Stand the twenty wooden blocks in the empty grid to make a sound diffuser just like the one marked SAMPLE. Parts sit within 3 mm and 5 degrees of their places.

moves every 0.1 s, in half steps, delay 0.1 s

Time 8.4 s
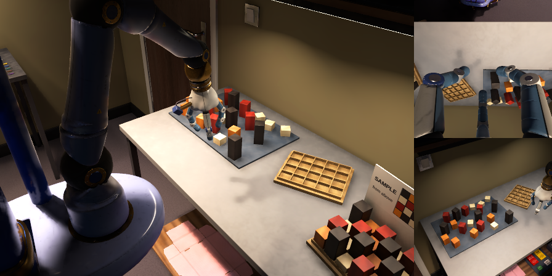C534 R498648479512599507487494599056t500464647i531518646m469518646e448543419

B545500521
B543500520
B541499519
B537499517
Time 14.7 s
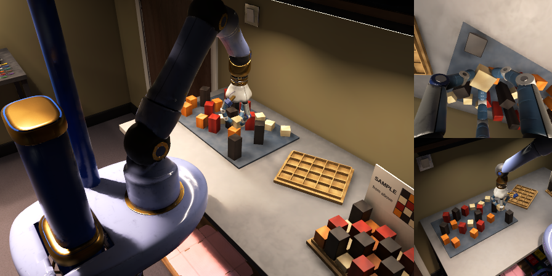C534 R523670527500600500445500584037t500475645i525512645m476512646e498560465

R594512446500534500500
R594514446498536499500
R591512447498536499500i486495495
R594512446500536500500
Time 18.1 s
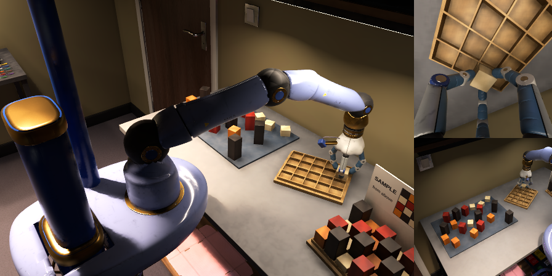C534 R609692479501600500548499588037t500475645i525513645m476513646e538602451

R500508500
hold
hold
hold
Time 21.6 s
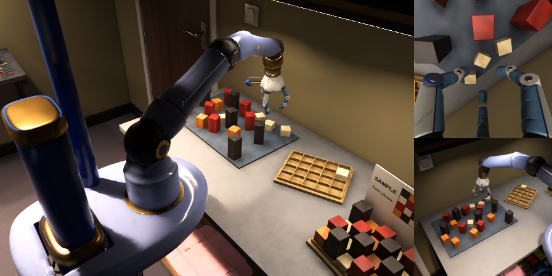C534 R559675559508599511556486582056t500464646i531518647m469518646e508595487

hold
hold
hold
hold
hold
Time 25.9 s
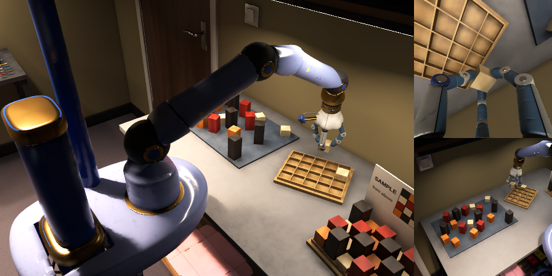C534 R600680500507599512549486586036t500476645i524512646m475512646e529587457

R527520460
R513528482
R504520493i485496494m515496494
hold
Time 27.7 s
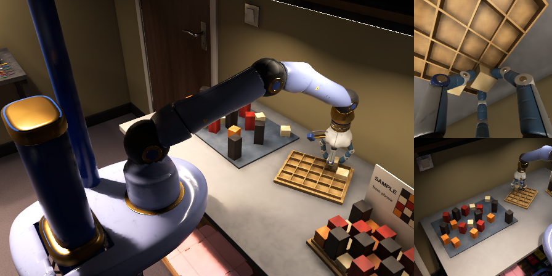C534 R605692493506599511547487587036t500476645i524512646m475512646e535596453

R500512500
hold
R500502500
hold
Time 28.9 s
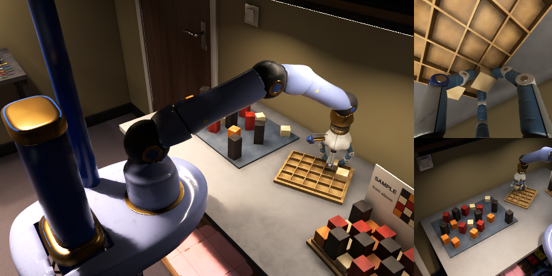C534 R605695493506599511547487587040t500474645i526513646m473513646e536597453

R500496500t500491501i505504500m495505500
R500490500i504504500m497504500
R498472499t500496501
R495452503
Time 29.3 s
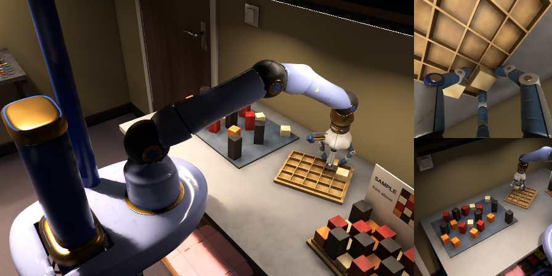C534 R605693493506599511547487587054t500466646i531517646m469517646e535597453

R479442519
R459442538500498500500t500499500
R439458553500496500500
R428474562503494500500
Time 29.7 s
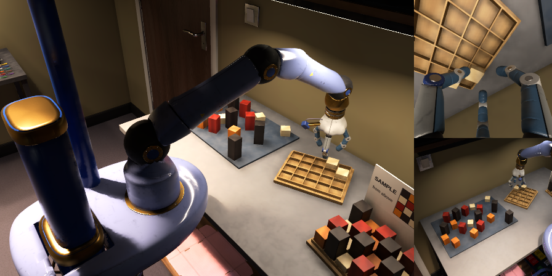C534 R600682497507599511546487588055t500465646i531517646m469518646e531587454

R422482565503494500500
R421482567502494501500
R421482567502494501500
R422482565503494500500
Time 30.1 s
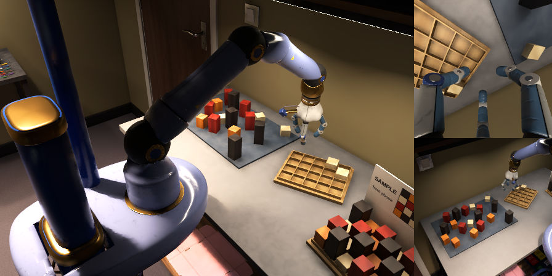C534 R581677513507599513542485590055t500464646i531518646m469518646e522578460

R423482565503494500500
R423482568504494501500
R424484566504494501500
R421484567503494500500
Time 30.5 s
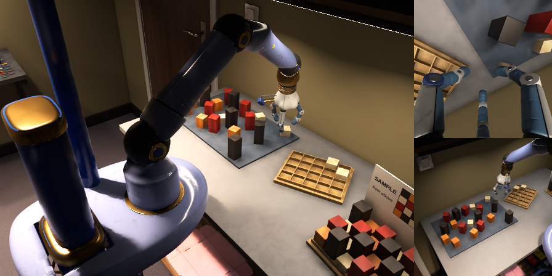C534 R566674526507598516538483591055t500464646i531518646m469518646e513572465

R421486567503494500500
R421492567503494500500
R423492568503494500500
R423492568503494500500
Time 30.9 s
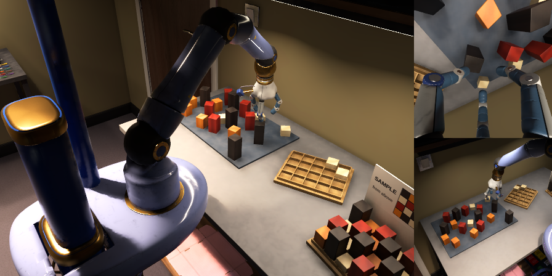C534 R546671542506598519534480592055t500464646i531518646m469518646e505569471

R421492567504494498500
R421494567504494498500
R421492567504494498500
R423492568503494500500
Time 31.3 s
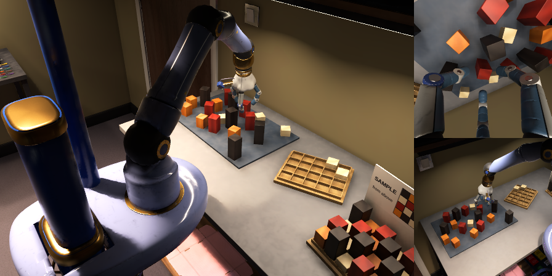C534 R529669557506598521529478593055t500464646i531518646m469518646e496570478

R424494567503494500500
R423494565504494498500
R423492565504494498500
R425494565504496498500
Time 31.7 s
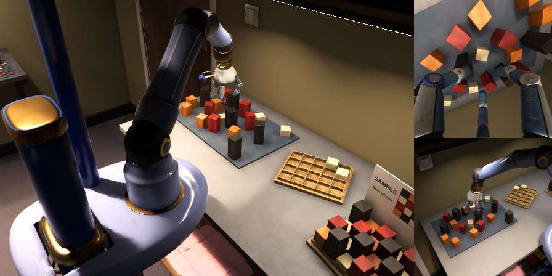C534 R512668572506597523525476594055t500464646i531518646m469518646e488573485

R431500559504496498500
R443506548503496500500
R464516530
R484526515
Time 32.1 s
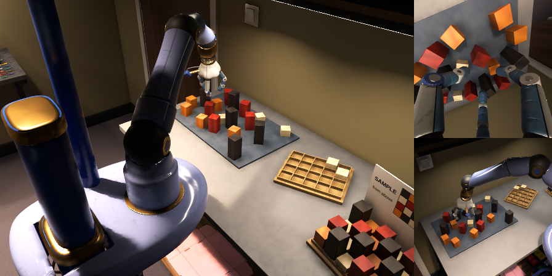C534 R498668584506597525522474594055t500464646i531518646m469518646e481579493

R495518506
hold
hold
hold
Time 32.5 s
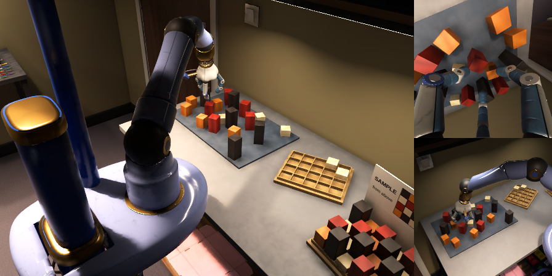C534 R496672585506597525522474594055t500464646i531518646m469518646e480581495

hold
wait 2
R500520497500496500500
R500542497
R501552498501496498500
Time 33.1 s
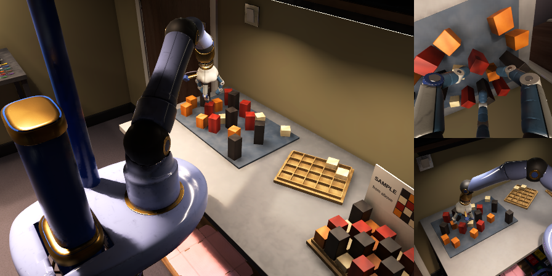C534 R496675584506597525520474594055t500464646i531518646m469518646e480582495

R500552497
R500544497500500500500
R500534500
R500518500
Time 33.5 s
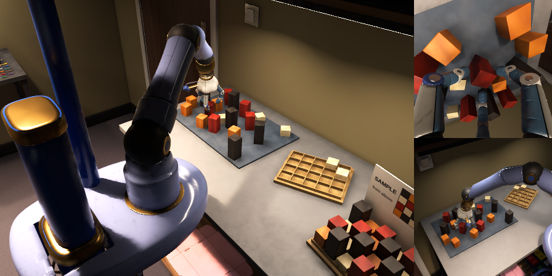C534 R496684584506597526519474595055t500464646i531518646m469518646e481587497

hold
hold
hold
Rt500505500i495498500m504498500
Rt500510500i491495500m509495500
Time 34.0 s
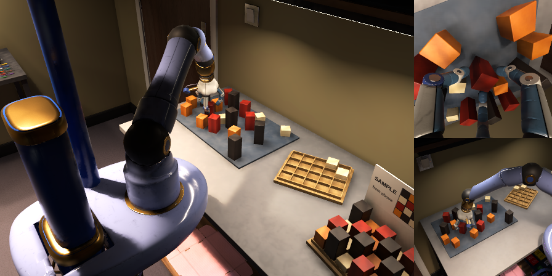C534 R496687584506596526519474594055t500464646i531518646m469518646e481588498

Rt500511500i490495500m510495500
Rt500502500i497499500m503499500
Rt500502498i494497497m506497497
Rt500505497i488494495m511494495
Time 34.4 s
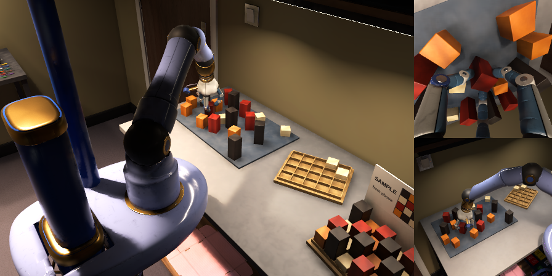C534 R496687584506596526519474594041t500473646i526514647m474514647e481588498

Rt500508497i486493494m513493494
hold
R500486500
R503462500
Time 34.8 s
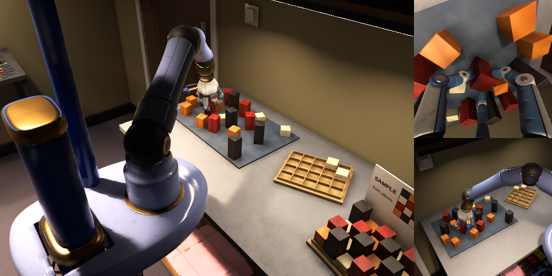C534 R496687584506597526519474595037t500475645i525513646m475512645e481588498

R511438491
R525424480
R540416469500502500500m513496496
R548416460499504502500
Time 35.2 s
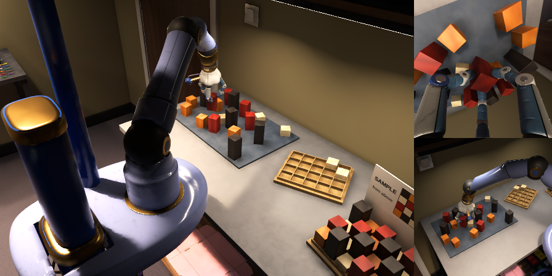C534 R500673581506596526520473594037t500475645i525513646m475512645e482581493

R557434452499504502500
R572462441499506502500
R582484433498506499500
R580494432498506499500
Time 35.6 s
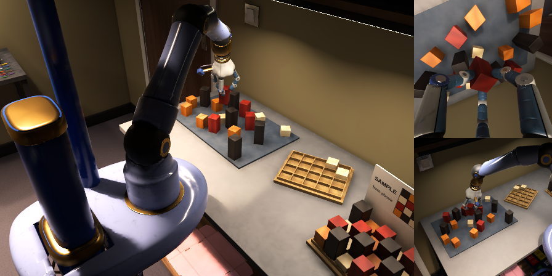C534 R512661571506596526523474594037t500475645i525512646m476512646e487570483

R581498430499506502500
R583500432499506502500i487495495m513496495
R583500432497508500500e526488470
R581498430497508500500
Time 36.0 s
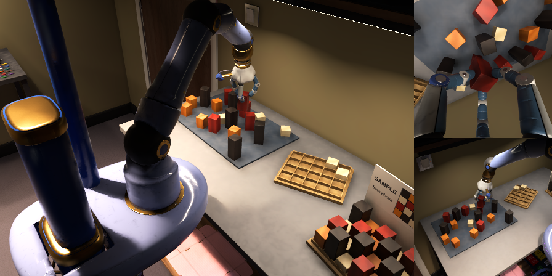C534 R532661555507597525528474592037t500475645i525512646m476512646e495565475

R581498430500506500500
R583500429500506500500
R582502433497506500500
R582504433497506500500
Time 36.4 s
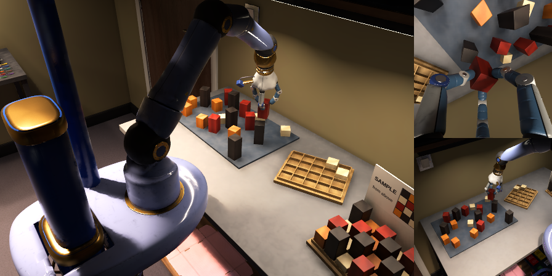C534 R551661539508597524532474591037t500475645i525512646m476512645e501564467

R581508430498508499500
R581510430500508500500
R580512432500506500500
R580514432498506499500
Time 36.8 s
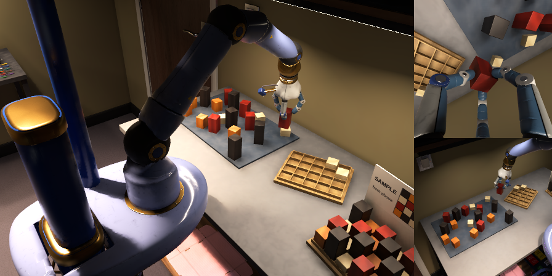C534 R569663525509597523537475589037t500475645i525512646m476512645e510565461

R580516432498506499500i486496495
R580514432500506500500
R582514433500508500500
R582514433500508500500
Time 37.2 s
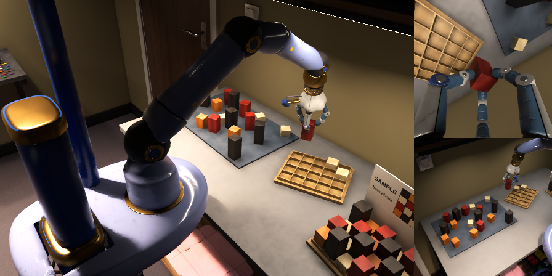C534 R587666510510597522541476588037t500475645i524513646m476512645e519571455

R580514432500506497500
R580514432500506497500m514497495
R573516437500506500500
R566516446500506500500
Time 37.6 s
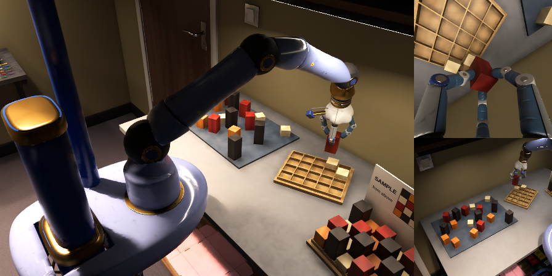C534 R605669495511597521545476586037t500475645i525513646m476513645e528579449

R548520460
R528526477
R512524489
R503512497
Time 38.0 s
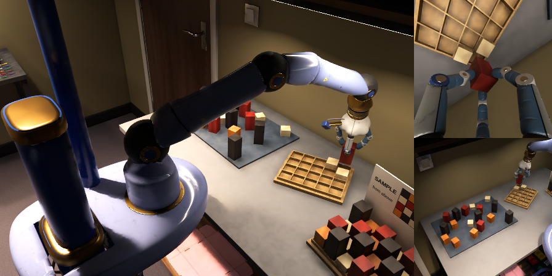C534 R614675487512597521547476585037t500475645i525513646m476513645e535589445

hold
hold
hold
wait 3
R500512500500496500500
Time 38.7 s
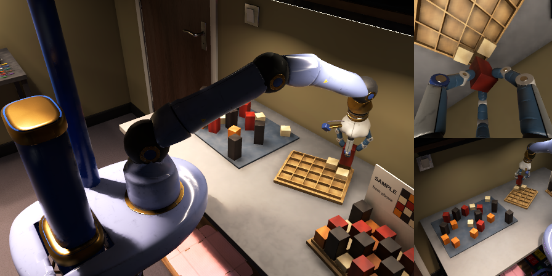C534 R614675487512597521547476585037t500475645i525513646m476513645e535589445

R500524503498494499500
R500526503i486496495
R499522502
R498516499
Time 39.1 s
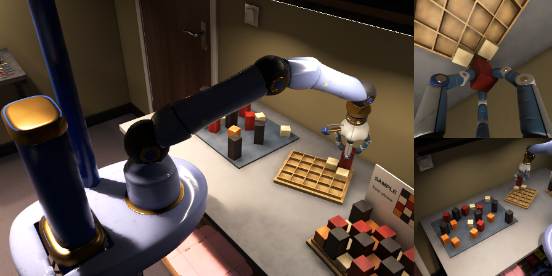C534 R614679488512597521545476586037t500475645i525513646m476513645e536592446

R501512498
R500510500
R500508500
R498510499
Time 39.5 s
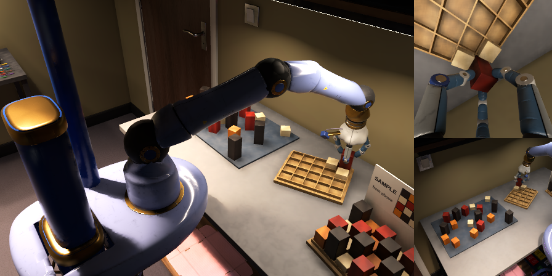C534 R614683487512597521545476586037t500475645i525513646m476513645e536593446

R498512499
R500508500
hold
hold
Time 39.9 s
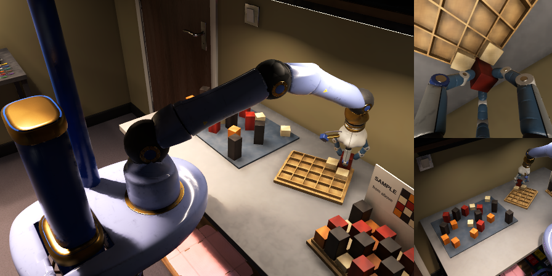C534 R614685487512597521545476586037t500475645i525513646m476513645e537594446

R500500500t500504499i489497497m510498497
R500502500t500501499i496499499m504499499
Rt500499500i501500500m499500500
Rt500499500i501501500m499501500
Rt500498500i501501500m499501500
Rt500497500i502501500m499501500
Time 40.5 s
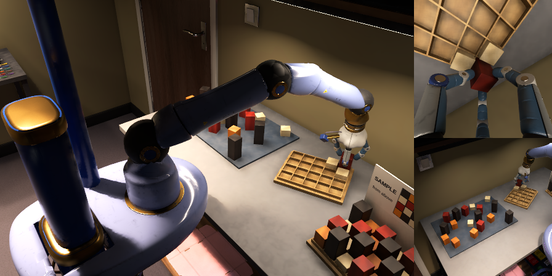C534 R614685487512597521545476586041t500474645i526514646m474514646e537594446

R500498500t500494501i504503500m496503500
R500492500t500493501i504503500m495504500
R500474500t500494501i503503500
R497454503t500496501
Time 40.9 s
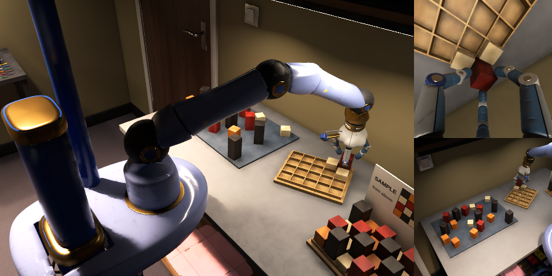C534 R614684487512597521545476586051t500467646i530516646m470517646e537594446

R488440514500504503500
R478438529500512503500
R467462548497522503500t500499500
R455490564496528505500
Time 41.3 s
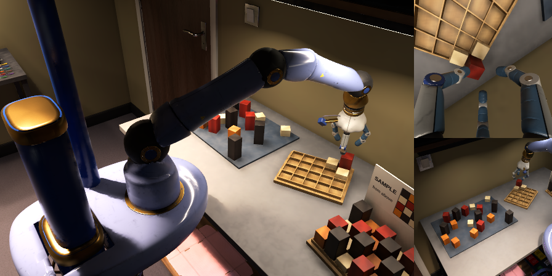C534 R611672492513597520551477583055t500465647i531517646m469518646e533587447

R451514569498530506500
R454526563499528504500
R463526552497522503500
R470522540497516503500
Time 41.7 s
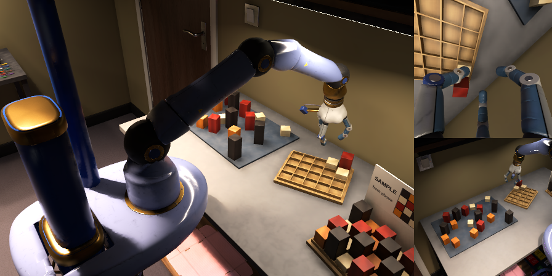C534 R601675506513598515568480571056t500464646i531518646m469518646e527584458

R482512524499510502500
hold
hold
hold
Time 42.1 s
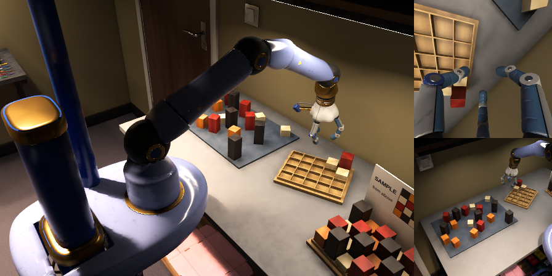C534 R597677510513598513573482566056t500464646i531518646m469518646e525585463

hold
B500507500
B501518500
B501529501
B501538501
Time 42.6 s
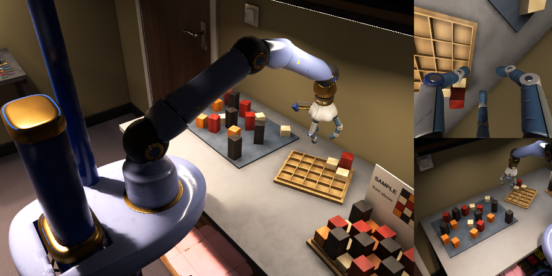C534 R596677513512598514572482566056t500464646i531518646m469518646e523585465

B501544501
B501547501
B501547501
B501543501
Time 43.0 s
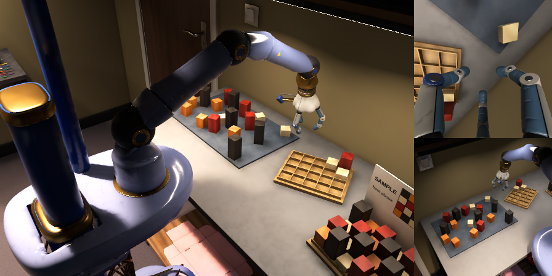C534 R584677529513598513572482567056t500464646i531518646m469518646e512585481

B501537501
B501527500
B500515500
hold
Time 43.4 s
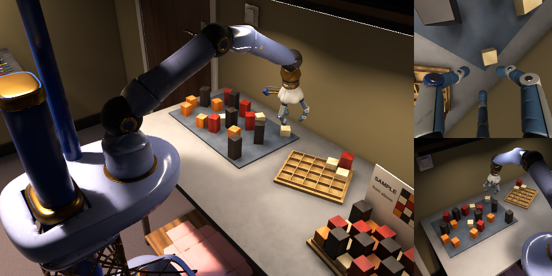C534 R575677542513598513572482567056t500464646i531518646m469518646e503585494

hold
hold
hold
hold
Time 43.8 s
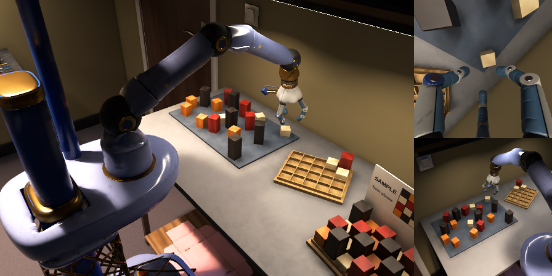C534 R574677543513598513572482567056t500464646i531518646m469518646e502585495

hold
R484496521499508502500
R469494542499518502500
R458492557499526502500
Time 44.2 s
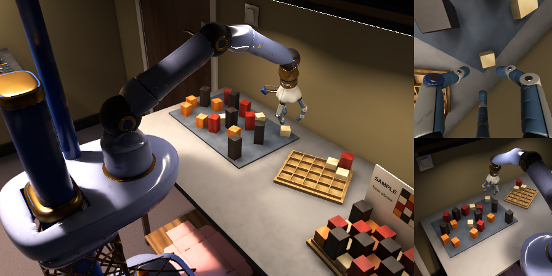C534 R573677544512598513574482565056t500464646i531518646m469518646e501585496

R455490564497530503500
R451488569497532503500
R451490569499532502500
R453490565499530502500
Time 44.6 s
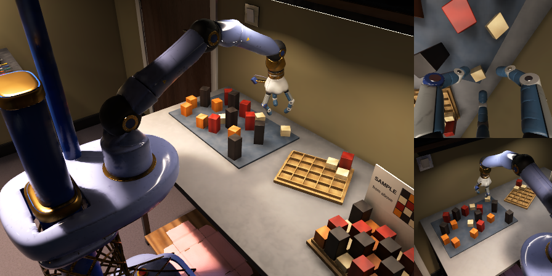C534 R563675558513599509586485548056t500464646i531518646m469518646e495586506

R453492563497530500500
R458500557497528500500
R466508548499522502500
R479518530500512500500
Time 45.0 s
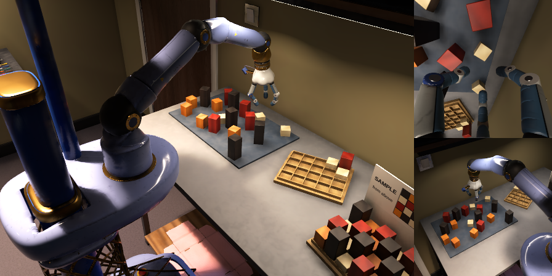C534 R553674571514599504595486527056t500464646i531518646m469518646e488590515

R489524512
R496518505
hold
hold
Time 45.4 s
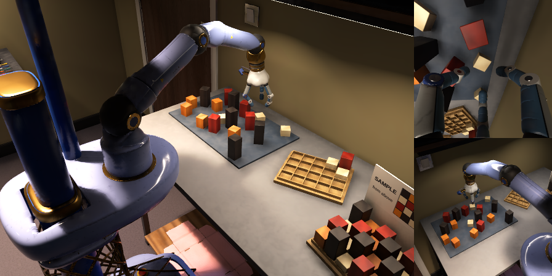C534 R550678575514599503597486522056t500464646i531518646m469518646e487593518

hold
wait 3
R503524500500502500500
R504548501
R503562500
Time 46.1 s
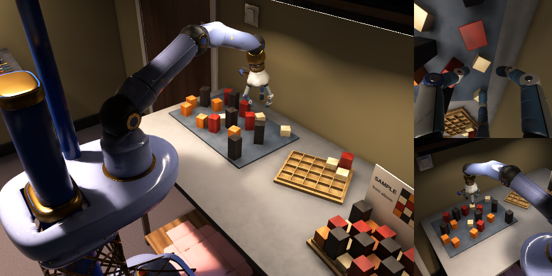C534 R550680576514599503597486522056t500464646i531518646m469518646e487595518

R500564500
R500554500
R500540500
R498520499
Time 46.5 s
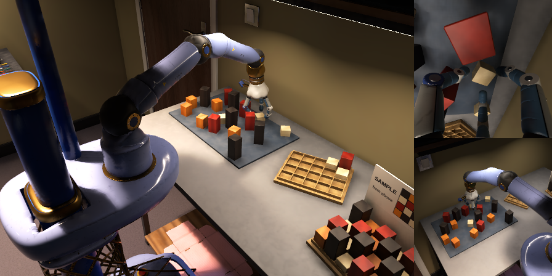C534 R550693576514599503597486521056t500464646i531518646m469518646e489602520

R498506499
hold
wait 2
Rt500503500i498499500m502499500
Rt500508500i493496500m506497500
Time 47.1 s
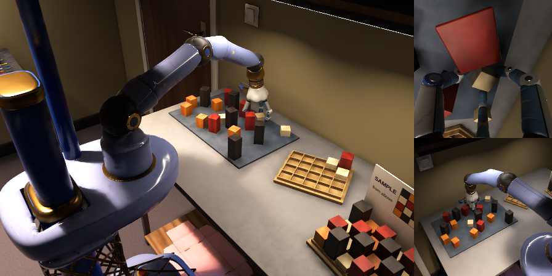C534 R550696576514599503597486521056t500464646i531518646m469518646e489604520

Rt500512500i490495500m509495500
Rt500507500i491495500m509495500
Rt500505500i499500500m500500501
Rt500501499i497499499m502499499
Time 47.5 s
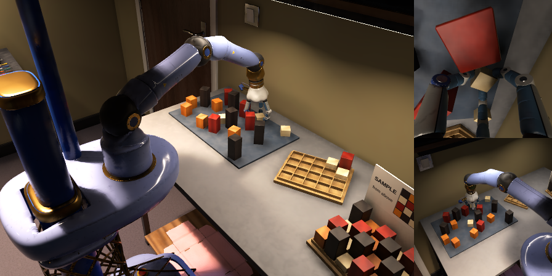C534 R550696576514599503597486521040t500474647i525513647m474514647e489603520

Rt500505498i491496497m508496497
Rt500509496i486492494m514493494
R500496500t500509496i485492493m515493494
R501474498i486493494
R501448498t500505498i485496494
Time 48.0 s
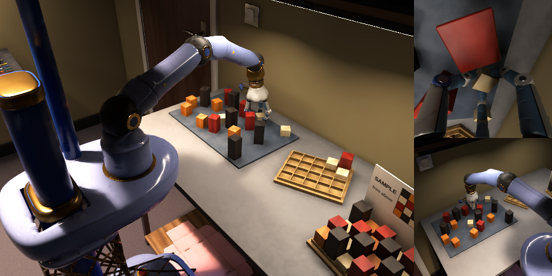C534 R550695576514599503597486521033t500480644i524510646m475512645e489603520

R502424494t500503499
R505412486499502502500i484497494m514497495
R514432451499510502500m515497495
R524462415500520503500t500502499i484498495
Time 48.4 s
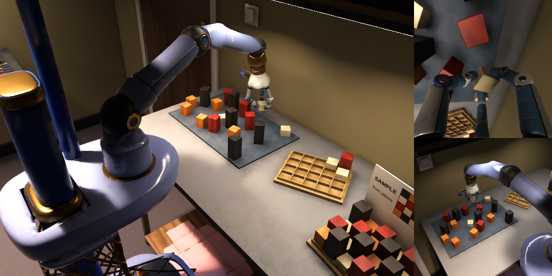C534 R551679573514599503597486520032t500481644i523510645m475511645e488594518

R529476397500524503500m515498495
R528480395499524502500
R526482398499524502500
R528486395499526502500t500501500i484498494m516497495
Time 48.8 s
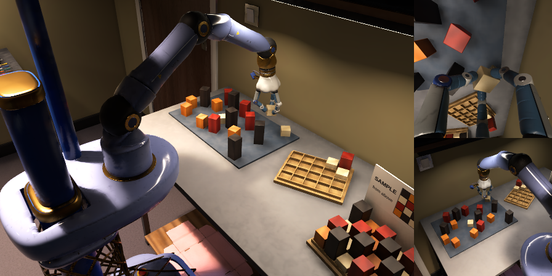C534 R557674551513599501599487503032t500481644i523511646m475512645e488581508

R530492396499526502500
R530500396499526502500
R529514397500524500500m516497494
R527524399500524500500i484499494m516498494
